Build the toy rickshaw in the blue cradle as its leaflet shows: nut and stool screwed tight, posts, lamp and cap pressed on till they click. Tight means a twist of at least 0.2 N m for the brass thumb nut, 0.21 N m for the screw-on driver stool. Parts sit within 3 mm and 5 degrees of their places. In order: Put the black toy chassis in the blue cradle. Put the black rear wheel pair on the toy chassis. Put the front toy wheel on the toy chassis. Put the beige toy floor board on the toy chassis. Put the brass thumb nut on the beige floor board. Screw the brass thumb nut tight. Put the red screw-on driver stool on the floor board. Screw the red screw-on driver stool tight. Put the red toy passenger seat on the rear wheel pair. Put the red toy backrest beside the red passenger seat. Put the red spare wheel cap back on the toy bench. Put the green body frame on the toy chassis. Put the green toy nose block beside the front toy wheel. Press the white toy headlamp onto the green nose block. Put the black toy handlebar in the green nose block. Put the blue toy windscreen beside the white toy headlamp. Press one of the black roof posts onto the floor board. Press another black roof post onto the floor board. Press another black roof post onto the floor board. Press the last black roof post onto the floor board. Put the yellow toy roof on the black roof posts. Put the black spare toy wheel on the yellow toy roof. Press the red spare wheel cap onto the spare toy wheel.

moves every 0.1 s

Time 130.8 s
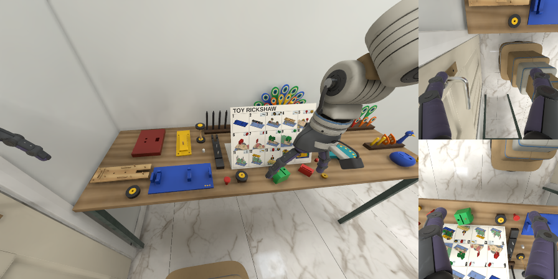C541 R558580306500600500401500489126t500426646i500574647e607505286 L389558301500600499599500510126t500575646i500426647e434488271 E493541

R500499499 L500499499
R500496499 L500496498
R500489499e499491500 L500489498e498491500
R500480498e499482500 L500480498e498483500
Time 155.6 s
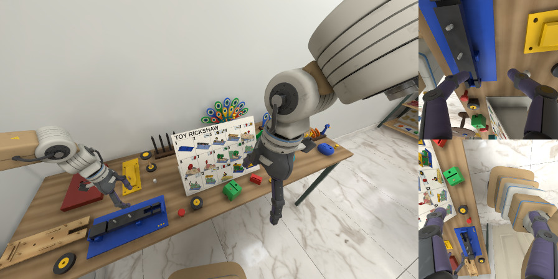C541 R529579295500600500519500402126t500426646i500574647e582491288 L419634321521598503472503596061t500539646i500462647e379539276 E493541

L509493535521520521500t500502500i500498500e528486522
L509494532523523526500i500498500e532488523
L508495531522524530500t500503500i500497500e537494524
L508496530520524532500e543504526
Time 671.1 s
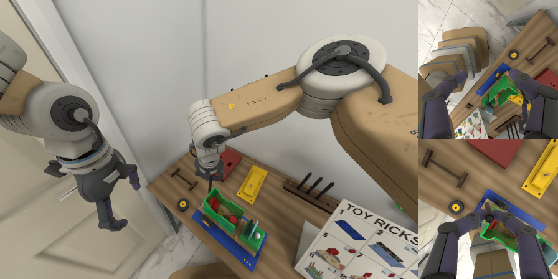C542 R501614324504597522599500485005t500490645i500512646e545519303 L454580287500600500498500600065t500542646i500460647e402497273 E493541

hold
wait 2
R502499498
R504499498
hold
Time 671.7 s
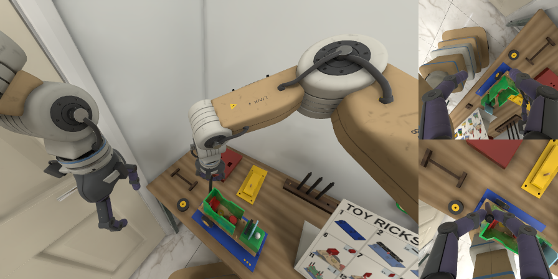C542 R501614324503597522599500484005t500490645i500512646e545519303 L453580287501600500498500600065t500542646i500460647e402497273 E493541

R502499499
hold
hold
R500501499499500499500
R499503499499500498500
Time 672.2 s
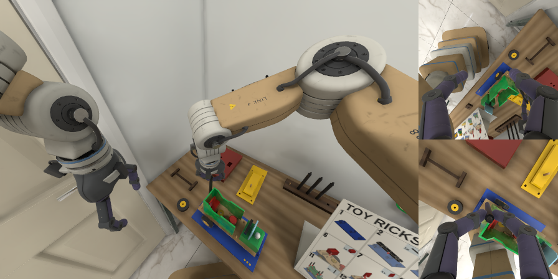C542 R501615324504598522599499485005t500490645i500512646e545519303 L453580287501600500498500600065t500542646i500460647e402497273 E493541

R499506498
R499507499500500498500
R500506499
R500504499
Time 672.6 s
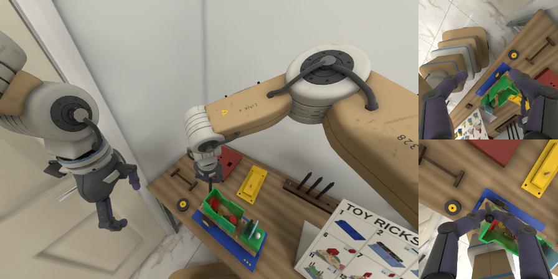C542 R501618324507598521599497485005t500490645i500512646e542522302 L454580287501600500498500600065t500542646i500460647e402497273 E493541

R501502499
hold
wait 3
R501499499t500529481i500455466
R501500499
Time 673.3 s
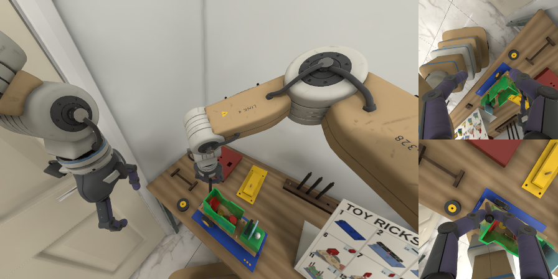C542 R500618324507597521599497485005t500490645i500512646e542522303 L453580287501600500498500600065t500542646i500460647e402497273 E493541

R501501499
hold
R501500499
R501501499
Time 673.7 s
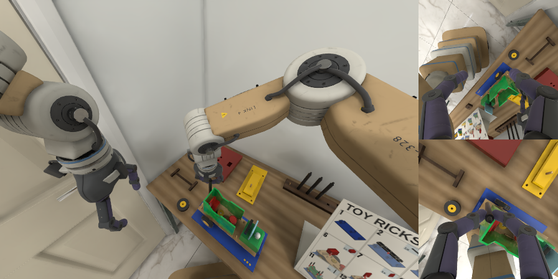C542 R500619324507597521599497485005t500490645i500512646e542523303 L453580287501600500498500600065t500542646i500460647e402497273 E493541

hold
R501501499
R501502499
R501503499
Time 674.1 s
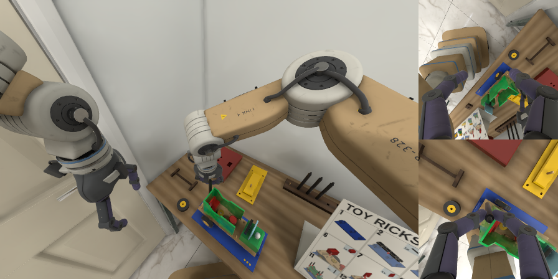C542 R500620324507597521599497485005t500490645i500512646e541524303 L453580287501600500498500600065t500542646i500460647e402497273 E493541

R501504498
R501504498
R501503499
R501503499
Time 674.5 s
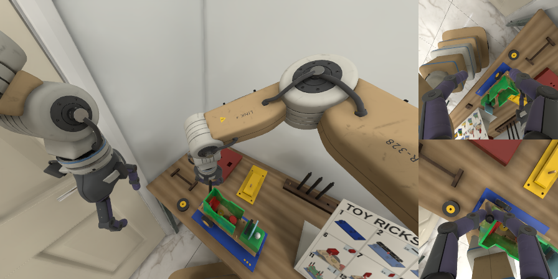C542 R500622324507597521599497484005t500491645i500512646e541525303 L453580287501600500498500600065t500542646i500460647e402497273 E493541

R501504499
R501498499
hold
hold
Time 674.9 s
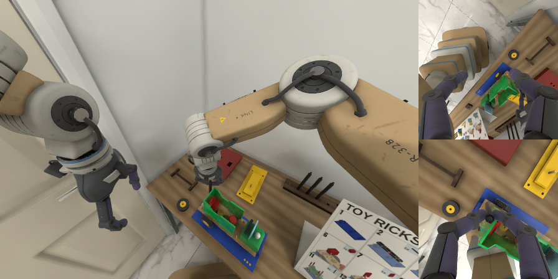C542 R500622324507598521599497485005t500491644i500512646e541525303 L453581287501600500498500600065t500542646i500460647e402497273 E493541

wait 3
R501499499
R501500499
R501501499
R501502499
R501503499
R501499499
Rt500528483
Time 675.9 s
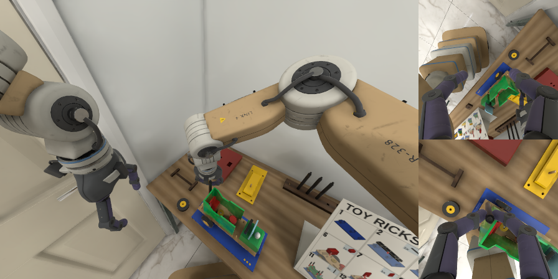C541 R500622324507597521599497485005t500491644i500512646e541525303 L453581287501600500498500600065t500542646i500460647e402497274 E493541

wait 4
Rt500524486i500461474
Rt500509496i500483493
Rt500499500i500501500
Rt500497500i500503500
Rt500496500i500504500
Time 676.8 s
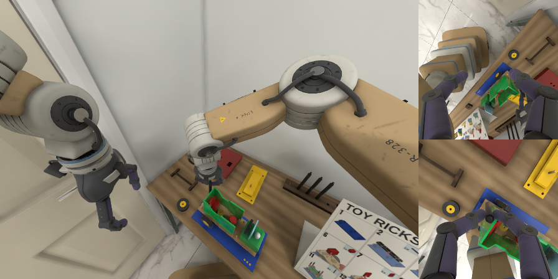C542 R500622324507597521599497485010t500488645i500515646e541525303 L453580287501600500498500600065t500542646i500460647e402497273 E493541

Rt500487500i500511500
Rt500488501i500511500
Ri500507500
hold
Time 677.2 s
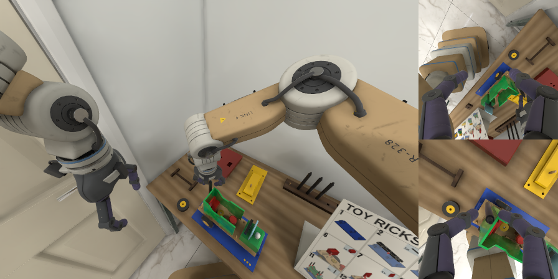C542 R500622324507597521599497485032t500476646i500524646e541525303 L454580287501600500498500600065t500542646i500460647e402497273 E493541

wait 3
R501498499
R501494499
R501489499
R502481499
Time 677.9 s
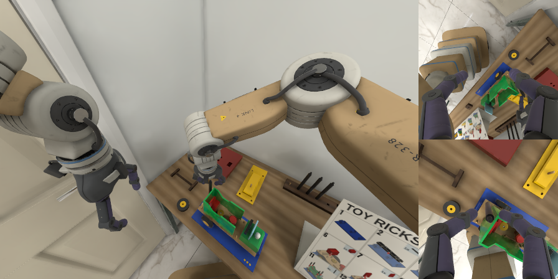C542 R500620324506597521599497485033t500475646i500525646e541524303 L454580287501600500498500600065t500542646i500460647e402497273 E493541

R504475499500501500500
R514475500499505500500
R526479502499510500500
R542486505499516501500
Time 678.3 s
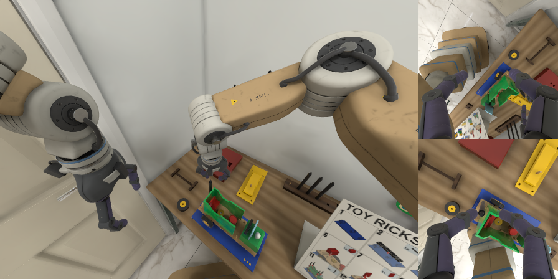C542 R506611324508598520597497478033t500475646i500525646e547518303 L454581287501600500498500600065t500542646i500460647e402497273 E493541

R553493508499520501500
R560498508499523501500e545492505
R561499508499524501500e543491501
R560498507499523501500e544494499
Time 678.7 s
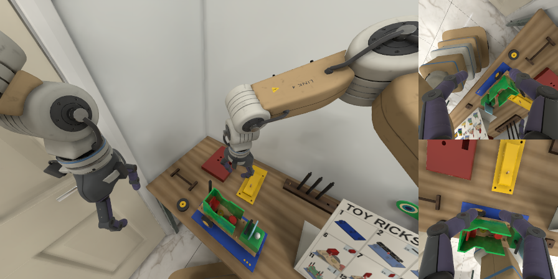C542 R528610327511598517586499449033t500475646i500525646e566514305 L453580287501600500498500600065t500542646i500460647e402497273 E493541

R559499507499523500500
R559499508500523500500
R559499508500523499500
R561499508500524499500
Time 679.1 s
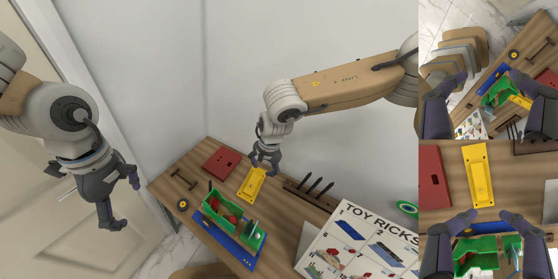C542 R553610331515598512565499424033t500475646i500525646e585515303 L453580287501600500498500600065t500542646i500460647e401497273 E493541

R560499508501524499500
R559499508501523498500
R559499508501522498500
R558503507501519498500e526506489
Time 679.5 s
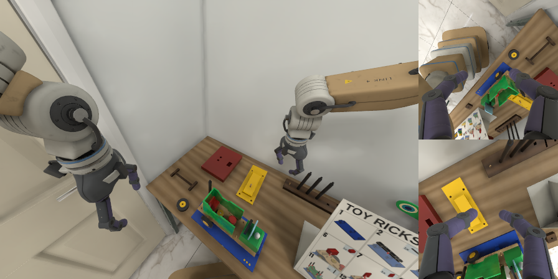C542 R577610334520598506537499407033t500475646i500525646e600517298 L453580287500600500498500600065t500542646i500460647e401497273 E493541

R556508507502516498500
R552515506502510499500
R548520506
R537518504500501499500
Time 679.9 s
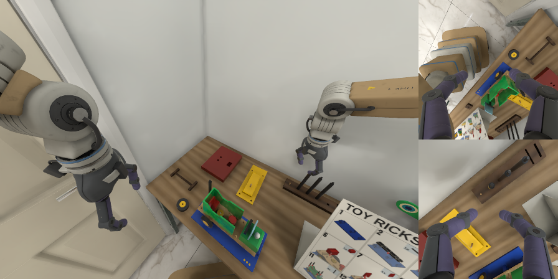C542 R599616336521598504522500402033t500475646i500525646e610522293 L453580287500600500498500600065t500542646i500460647e401497273 E493541

R524512503
R512506501
hold
hold
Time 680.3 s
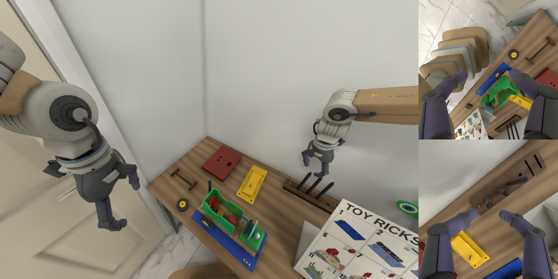C542 R606620337522598504521499402033t500475646i500525646e612525292 L453580287500600500498500600065t500542646i500460647e401497273 E493541

hold
hold
hold
R498498498
R497497498
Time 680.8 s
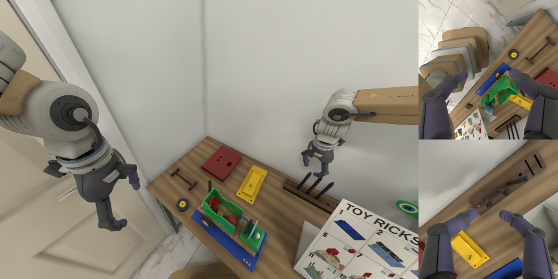C542 R606620337522597504522500402033t500475646i500525646e612525292 L453580287500600500498500600065t500542646i500460647e401497273 E493541

hold
R498498499
hold
hold
R501503498
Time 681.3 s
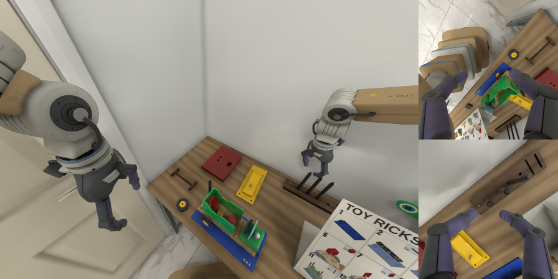C542 R606620337522597504522500402033t500475646i500525646e611524293 L453580287500600500498500600065t500542646i500460647e401497273 E493541

R502509498501500500500e503511501
R504515498e504518502
R505517498
R504516498
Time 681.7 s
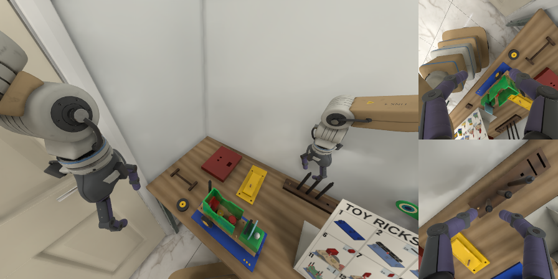C542 R607626337522597505522500402033t500475646i500525646e613530293 L453581287500600500498500600065t500542646i500460647e401497273 E493541

R503513498
R501508499e501511501
R501505499e501511501
R500502499
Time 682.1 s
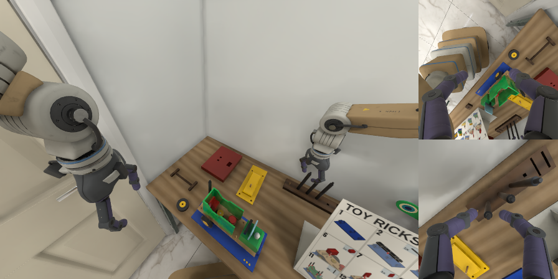C542 R608631337522597505522500402033t500475646i500525646e614534293 L453581287500600500498500600065t500542646i500460647e401497273 E493541

hold
hold
hold
Rt500505500i500496500
hold
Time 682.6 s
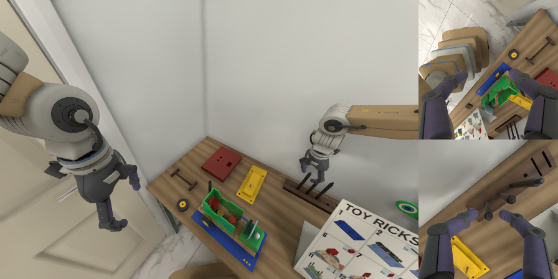C542 R608631337522597505522500402032t500476646i500524646e614535293 L453581287500600500498500600065t500542646i500460647e401497273 E493541

Rt500505500i500496500
Rt500505500i500496500
Rt500505500i500496500
Rt500505500i500496500
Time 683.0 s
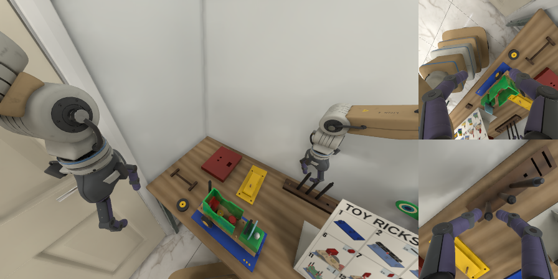C542 R608631337522597505522500402020t500483646i500519646e614535293 L453581287500600500498500600065t500542646i500460647e401497273 E493541

Rt500505500i500496500
Rt500505500i500496500
Rt500505500i500496500
Rt500505500i500496500
